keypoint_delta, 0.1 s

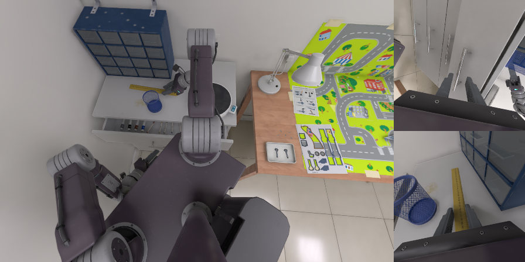R -185 768 571, -76 64 11, 14 0 99, 31. L -218 852 209, 36 55 75, 3 -82 58, 34. Camera 937, 0 92 38, 100 0 0

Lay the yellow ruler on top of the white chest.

R500500500497500483502500516 L500500500
